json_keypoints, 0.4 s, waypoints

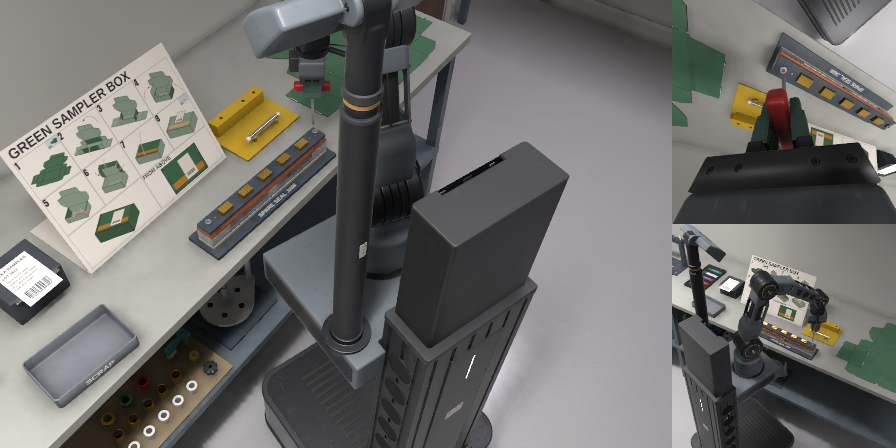R 421 -92 199, -1 0 -100, -82 57 1, 17. Base. Camera -544 569 1168, 50 -38 -77, -59 -81 2
{"arm": {"points": [422.4, -92.6, 318.7, 436.7, -102.9, 198.5, 406.1, -81.7, 198.8]}, "base": [0.0, 0.0, 0.000]}

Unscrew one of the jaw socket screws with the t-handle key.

{"arm": {"points": [420.5, -94.2, 309.8, 428.4, -99.6, 189.7, 410.8, -88.3, 189.9]}, "base": [0.1, 0.0, 0.001]}
